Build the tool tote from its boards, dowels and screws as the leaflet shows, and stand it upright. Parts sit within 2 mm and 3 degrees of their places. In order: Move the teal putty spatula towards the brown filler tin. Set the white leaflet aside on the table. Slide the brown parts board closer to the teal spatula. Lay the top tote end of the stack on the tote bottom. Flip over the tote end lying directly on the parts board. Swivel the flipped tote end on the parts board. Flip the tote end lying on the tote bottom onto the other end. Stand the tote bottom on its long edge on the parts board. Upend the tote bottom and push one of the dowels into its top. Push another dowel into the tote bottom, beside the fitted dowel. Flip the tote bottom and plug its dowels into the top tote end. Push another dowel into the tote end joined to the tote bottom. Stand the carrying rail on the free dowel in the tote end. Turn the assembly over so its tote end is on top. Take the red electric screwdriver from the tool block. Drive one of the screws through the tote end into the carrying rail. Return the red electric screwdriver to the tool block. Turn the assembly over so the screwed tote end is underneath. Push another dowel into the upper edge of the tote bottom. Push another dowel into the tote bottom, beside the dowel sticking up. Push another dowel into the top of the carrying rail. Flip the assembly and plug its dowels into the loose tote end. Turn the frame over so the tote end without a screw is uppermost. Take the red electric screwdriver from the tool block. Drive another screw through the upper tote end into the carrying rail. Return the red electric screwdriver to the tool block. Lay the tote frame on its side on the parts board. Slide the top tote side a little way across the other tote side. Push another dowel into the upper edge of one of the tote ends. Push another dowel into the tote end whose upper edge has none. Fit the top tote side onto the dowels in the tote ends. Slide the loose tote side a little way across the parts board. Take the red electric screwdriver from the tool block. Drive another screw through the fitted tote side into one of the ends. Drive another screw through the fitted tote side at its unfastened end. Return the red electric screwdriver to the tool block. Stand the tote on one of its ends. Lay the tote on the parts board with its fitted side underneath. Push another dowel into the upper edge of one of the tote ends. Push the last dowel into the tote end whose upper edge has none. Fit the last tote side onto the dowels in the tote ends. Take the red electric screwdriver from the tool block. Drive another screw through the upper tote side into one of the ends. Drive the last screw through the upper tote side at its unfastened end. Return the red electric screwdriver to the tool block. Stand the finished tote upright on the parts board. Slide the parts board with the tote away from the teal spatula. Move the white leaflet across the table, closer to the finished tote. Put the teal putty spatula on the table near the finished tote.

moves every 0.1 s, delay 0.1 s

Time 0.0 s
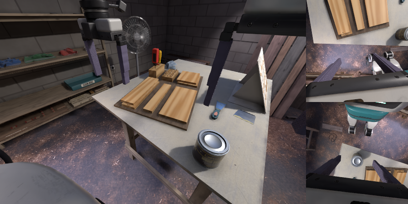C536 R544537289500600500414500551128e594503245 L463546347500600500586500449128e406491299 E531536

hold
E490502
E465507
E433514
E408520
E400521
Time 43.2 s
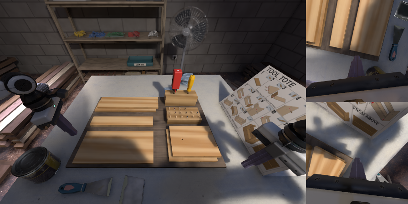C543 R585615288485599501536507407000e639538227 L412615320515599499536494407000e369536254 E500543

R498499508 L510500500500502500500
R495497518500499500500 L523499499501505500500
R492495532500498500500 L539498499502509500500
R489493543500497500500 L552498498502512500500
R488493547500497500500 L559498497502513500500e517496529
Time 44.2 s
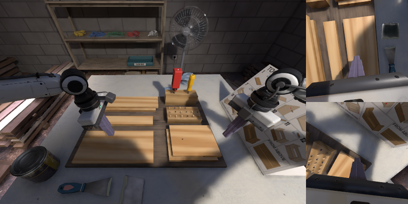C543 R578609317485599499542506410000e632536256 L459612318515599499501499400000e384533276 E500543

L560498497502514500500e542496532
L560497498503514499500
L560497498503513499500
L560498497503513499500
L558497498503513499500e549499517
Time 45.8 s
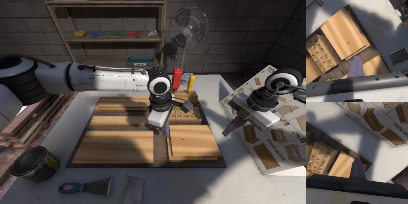C543 R578610317484599500542507410000e632536256 L514610316516599500459506409000e431533300 E500543

R498511500 L501511500
R498520501 L502519500
R496526501 L503525500
R496525500 L504525500
R496519499 L504520500
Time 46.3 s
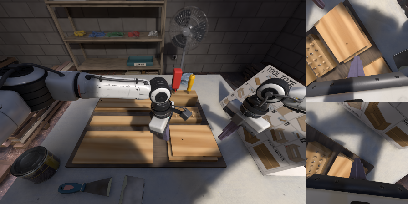C543 R576619317485599500542506410000e631539258 L515619316516599500459506409000e433537300 E500543

R496512500 L505512500
R495506500 L505505500
R494502500 L506502500
R493500500 L507500500
R493499500 L507500500
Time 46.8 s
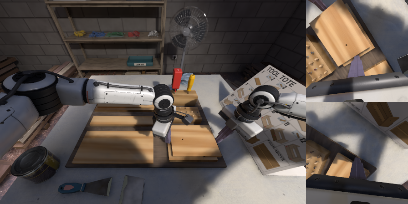C543 R574624317485599500542506409000e630541260 L518624317515599500459506409000e436541301 E500543

R493500500 L507500500
hold
hold
hold
hold
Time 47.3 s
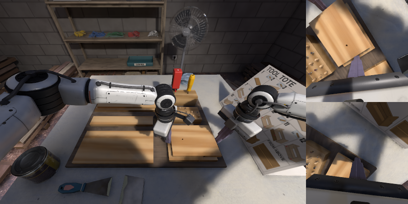C543 R574624317486599500541506409000e630541260 L518624317514599500459505409000e437541301 E500543

hold
R493496500e499495502 L507496500
R492491500 L506491500
R489484501500498502500 L502485498500499497500
R483482501500496502500 L496481495500498497500
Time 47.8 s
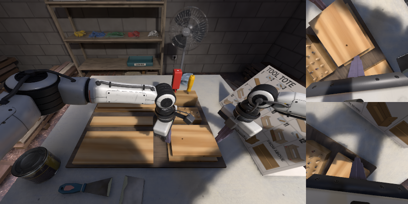C543 R574622317486599500542505409000e630540260 L517622317513599500459505409000e437540301 E500543

R468486503500493503500 L482485491501494497500
R454491505500489503500 L469491486501491498500
R444495505500487502500 L460495482500488497500e453490490
R439497505500486502500e469500539 L456496482500487497500
R436498505500485503500e463498540 L455497482500487498500
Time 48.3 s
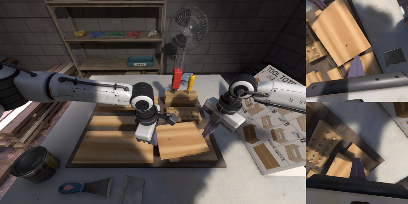C543 R555617319487599497556505417000e623538271 L500617310514599503475506403000e421534298 E500543

R435498505500485503500 L455497482500486498500
R435500504500485503500 L455498482500486498500
R434498504500485503500 L456498483500486498500
R433498503500485503500 L456498484500486498500
R434499502500485502500 L457498485501487498500
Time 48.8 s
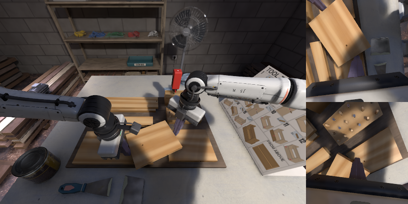C543 R523618323488599494576505435000e600540291 L472618299513599506501506400000e394533285 E500543

R439501500499486502500 L462500487501488498500
R447503499499488503500 L468502490501490498500
R460507499500492503500 L479506495501493499500
R473510498500495503500 L489510498501495499500
R484511496499497503500 L496511501
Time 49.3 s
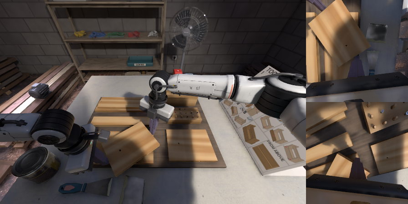C543 R499620325490599492587505451000e575542300 L454621292511599508520505402000e377536267 E500543

R491510495 L501508503
R494506496 L503504504
R495503496 L504502504
R495502496
R496501496 L503500504
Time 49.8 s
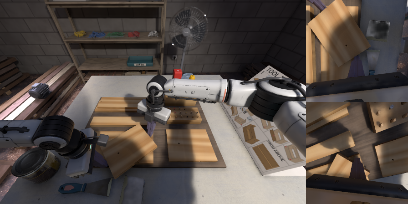C543 R497624325489599492588506452000e572545300 L452624291511599508521505402000e375538266 E500543

R499500499 L500500501
R503499502 L496500498
R504499503 L495500497
R504499503 L496500497
R503500502 L497500498
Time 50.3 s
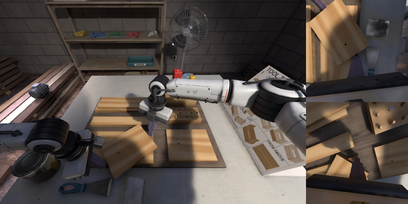C543 R498624326488599491588506453000e573545300 L451624290512599509521506402000e374538263 E500543

hold
R500500500
hold
R500499500 L500499501
R500494500 L500492501
R500487500 L501484500
R503477500 L504476501
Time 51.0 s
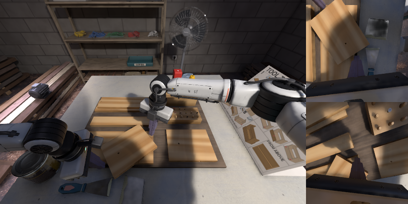C543 R499623326487599490588507453000e574545300 L450623290512599509521506403000e373538261 E500543

R507471500500501500500 L508471505500499500500e505485507
R517475500500504500500 L519476512499498500500e514484522
R528483500500507500500 L530485519498497499500e526489535
R541492500499510500500 L542495526497496499500e537493545
R551498500499513500500e545495484 L550501531497495499500
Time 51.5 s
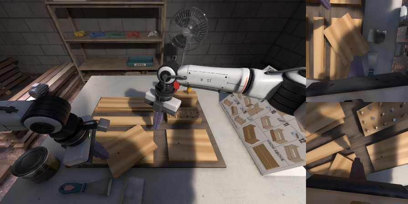C543 R506611327487599492585507448000e582539299 L459611295513599508524505403000e379531270 E500543

R557502500500514500500e549497478 L554504533497494499500
R558504499500514500500e546499475 L554504533497494498500
R558505499499514499500e542501473 L554504533497494498500
R558504500499514499500e539500470 L553504534498494498500
R558504499499514500500e536500468 L551505533498495498500
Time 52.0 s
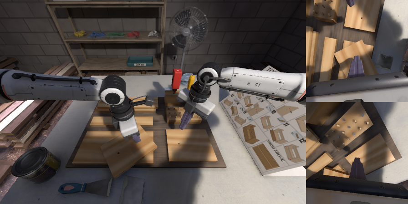C543 R536612326485599496568507427000e608537286 L487612313514599503534498406000e407531293 E500543

R558503499500514500500 L548504531498495499500
R556503500500514499500 L536503523499496499500
R550504500499512499500 L522502515500497499500
R536503500499509499500 L509501508
R523502500500506500500
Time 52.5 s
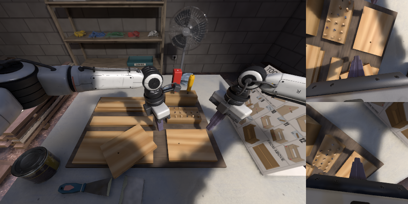C543 R567613326484599499547507412000e624538269 L510614327515599499542493410000e430535300 E500543

R511501500
R503500500
R500499500500500499500
hold
R500500500
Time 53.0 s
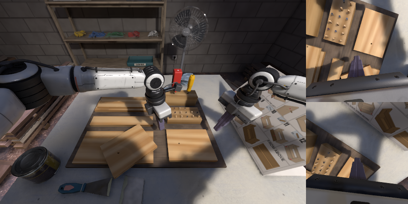C543 R574614326484599500542507410000e627538265 L510614327515599500542493410000e431536300 E500543

hold
hold
R499505500 L501505500
R498511500 L502511500
R498520500 L504519501
R497525501 L504525501
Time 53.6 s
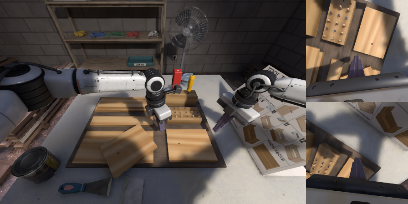C543 R573617326484599500542507410000e627539266 L511617328515599500542493410000e431537300 E500543

R497524500 L504525500
R497519500 L504519500
R496511500 L505511500e506504500
R494505500 L506505500e505500500
R493502500 L506502500e505501500
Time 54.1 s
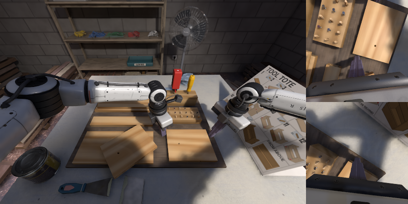C543 R571628326484599500542507410000e625543268 L513628328515599500542493410000e435543300 E500543

R493501500 L506501500e505500500
R492501500 L507501500
R492501500 L507501500
hold
hold
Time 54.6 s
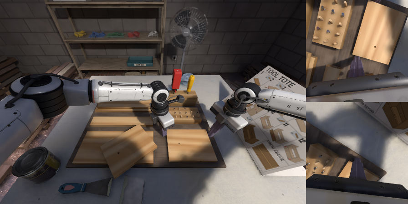C543 R571628327486599500542506409000e624543269 L514628328514599500543494410000e437543301 E500543

hold
R492499500 L507499500
R492496500 L507496500
R492489500 L507489499
R492480500 L507479499
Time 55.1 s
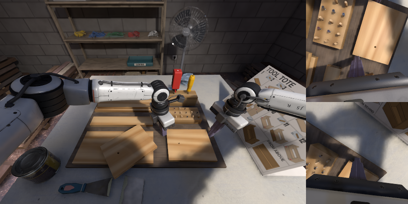C543 R570627326487599500542506409000e624543269 L514627328513599500543494410000e437543300 E500543

R492468501 L507468500
R493460501e502485499 L508460500
R493458497e502484497 L508457496e498489501
R492461492 L507460492e496479499
R492468486 L507467486e494475498
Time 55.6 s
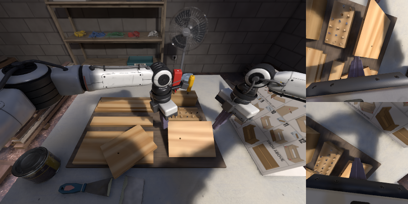C543 R570609326487599500542506409000e625537267 L514610327513599500543495410000e436536301 E500543

R493475479 L508473479
R493482474 L508481473
R493488470 L507487470
R493492470 L507490470
R493493474 L507491473
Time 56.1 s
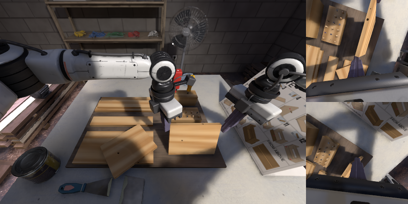C543 R570599313487599501542506409000e630534259 L514599315513599501543495410000e432527300 E500543

R493490485499498503500 L507488483
R492487496499496503500 L505486491499498497500
R488488506499492503500 L502487493499493497500e493489497
R485491514500487502500e490493520 L499489493500488496500e492491497
R480494521500482502500e485492528 L498492491501483497500e489493497
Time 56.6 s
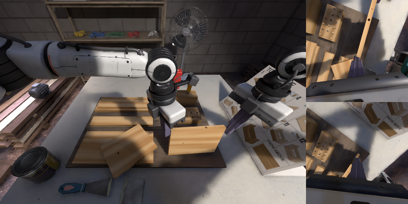C543 R569594311486599499549506413000e631533257 L513594308513599501549495413000e430523299 E500543

R476496526500479503500 L496496489500480497500e491493497
R473498527499477503500 L497497489500478497500e492493497
R471499527500476503500 L498497490501477497500e494492497
R469499526500475502500 L499498492501477497500e496491497
R468499524500476502500 L501498493501477497500
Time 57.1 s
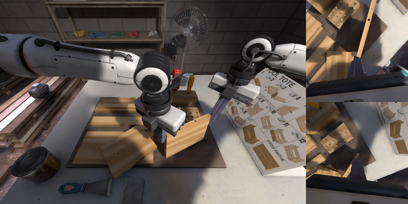C543 R558593326488599493579505438000e620530274 L508593301511599507579495439000e426518297 E500543

R470501520500478503500 L503499494501479497500
R474504514499481503500 L505501496501482497500
R481507508499486502500 L507505497502486498500
R487510502499490502500 L508508498502491498500
R496511494499494502500 L511509496502495498500
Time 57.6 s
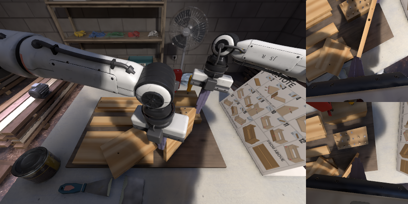C543 R548595336491599490594505467000e606531287 L508596296509599510594495468000e428516297 E500543

R504511487 L515509494
R513508480 L522506489
R518508475 L527506484
R519512474 L527510483
R517516476 L525514485
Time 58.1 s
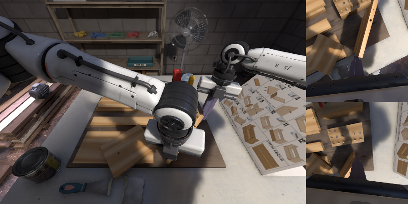C543 R556599329490599491595506470000e612533283 L517599289509599511595495470000e438517299 E500543

R512520479 L520517489e523505500
R507523483 L514519494
R503522488 L511518499501499498500
R499524491 L507521502
R495529496 L502526507
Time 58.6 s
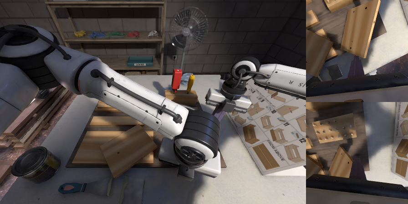C543 R562609323490599490595506470000e620537275 L524609282509599510595494470000e450520299 E500543

R492531498 L499529510
R491530499 L499529510
R492529498 L500527509
R494523497e496506504 L502520508e502509501
R495515496 L503513506e503503500
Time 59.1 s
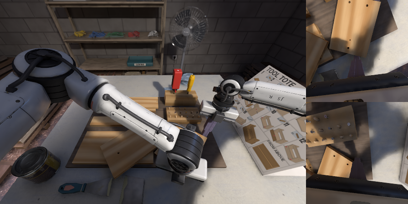C543 R561625324491599489595506470000e618543277 L523625283509599510595494471000e451530300 E500543

R496508495 L503507506e501502500
R497505496 L502503504
R500502499 L499501502
R502500503 L496501498
R504500504 L495501497
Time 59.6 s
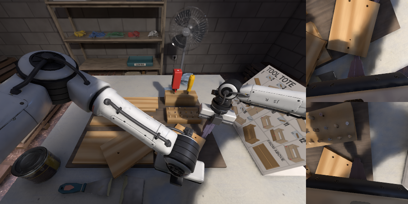C543 R561628324490599489595506470000e617544278 L522627283510599511595493471000e451531300 E500543

R504500504 L496500497
L498499498
hold
hold
hold
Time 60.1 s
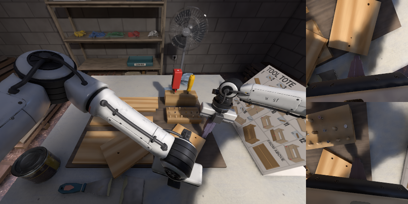C543 R562628326489599488595507470000e617544278 L521627282510599512595493471000e450531300 E500543

hold
hold
hold
hold
hold
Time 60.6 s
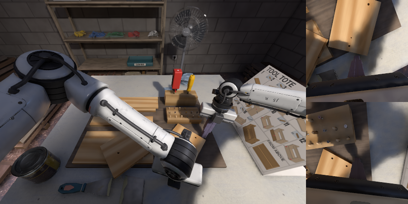C543 R562628326489599488595507470000e617544278 L521627282510599512595493471000e450531300 E500543

hold
hold
Re500512498
Re500521496
R500501500e500519496
Re499519496
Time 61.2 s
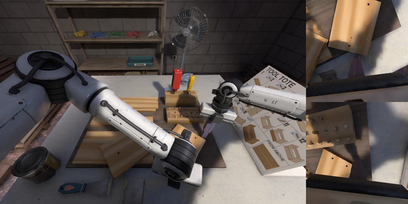C543 R562628326489599488595507470000e617549277 L521628282510599511595493471000e450531300 E500543

Re498520496 L500500500
Re497520496
Re497519496
R500496500e498513497 L500496500
R500489500 L500489500
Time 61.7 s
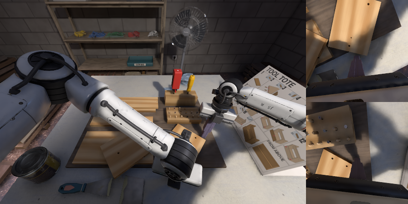C543 R562628326489599488595507470000e616559275 L521628282510599511595493471000e450531300 E500543

R499479499 L500480501500501500500
R497470498500502500500 L499471503500503500500
R490468495500507500500 L499472508500507500500
R483473491500514500500 L498479514500513500500
R474480486499520500500 L498488521500520500500
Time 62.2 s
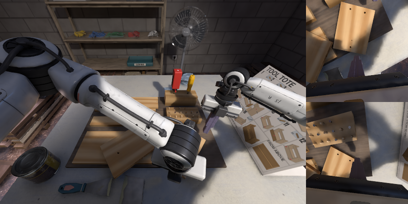C543 R560615325489599489594507466000e616557275 L521616283511599511594493466000e446524300 E500543

R467484483499525500500 L497495527500525500500
R465487481500528500500 L496500530500528500500e482505501
R467490480500529500500 L496501531500529500500e484507501
R473493479499529501500 L496501531500530500500e489509501
R481496480499529501500 L496501531501530500500e493510501
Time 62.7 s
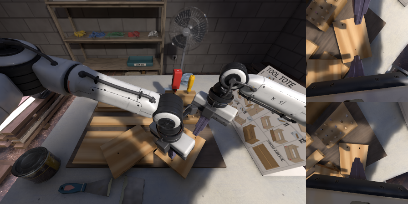C543 R544607315486599496568507427000e614557277 L519613298515599504568493427000e437526300 E500543

R492501480499530500500 L496501531501530500500e496511501
R501505480499530500500 L495501531500530500500e500511501
R509508480500529501500 L495501531501529500500e503510501
R517511481500529501500 L496501531501529500500e506511501
R519512481499527500500 L496500528501527500500e509507501
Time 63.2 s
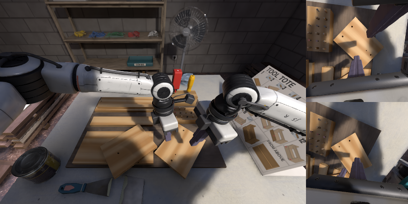C543 R540608304485599505518507402000e618558272 L516614315515599495518493402000e435532300 E500543

R517511484499523500500 L496501524501523500500
R514510487499519500500e507517479 L496501521501520500500
R511507490499515500500e495542479 L498500516501516500500
R509505492500511500500e485552480 L498501512501511500500
R506504495500507499500e486539486 L499501507500506500500
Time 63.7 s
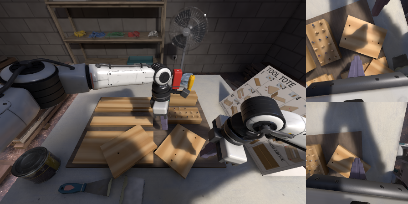C543 R549613296487599510477507403000e623567260 L514614328512599490476493403000e440536301 E500543

Re492517496
L500499501501501500500
hold
hold
hold
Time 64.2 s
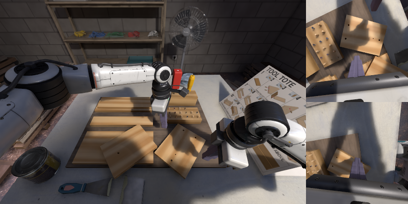C543 R550614295489599511471507405000e620577256 L514614330512599490470493405000e441536301 E500543

hold
R502505502500497500500 L499505497500497500500
R503511503500495500500 L498512495500495500500
R500519502 L500520494500496500500
R498525501 L503525495
R498524501 L504525496
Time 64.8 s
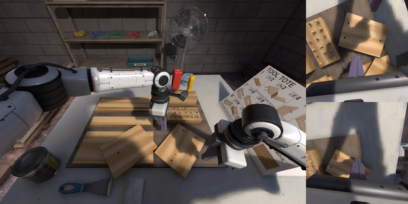C543 R551619296488599510475507403000e620578254 L513619328512599490475494403000e440538301 E500543

R497519501 L503519497
R496511503 L503511497
R495505503 L504506496
R496502504 L505502496
R496501504 L505501496
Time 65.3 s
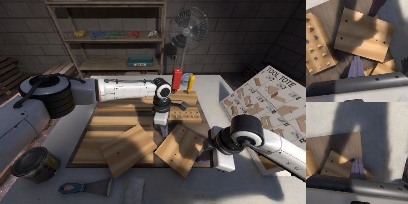C543 R549628297488599510475507403000e619581252 L515628326512599490475494403000e442544301 E500543

R495501505500500501500 L506500495
L506500495
hold
hold
R495497504 L506497495
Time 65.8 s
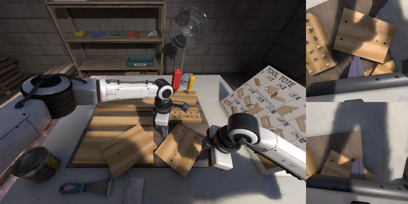C543 R549628297489599509475506403000e618582254 L516628326511599491476494403000e442543301 E500543

R496492505 L506492495
R497486505502498502500 L505486495498499498500e500491501
R498482506502495502500 L505483493498496498500
R501485511502489502500 L503486491499490498500
R504491517501484502500 L501491489499485498500
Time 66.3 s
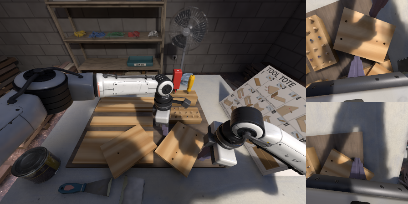C543 R549622298489599508480506402000e618580256 L515622325511599492481494402000e442540301 E500543

R505495520501480502500 L502495488498481498500
R505497522502477502500 L503498487498478497500
R504498523502476503500 L504499486499477497500
R502498523502477503500 L505498485499477498500e492492499
R500500520501480503500 L506500487499480498500e498494500
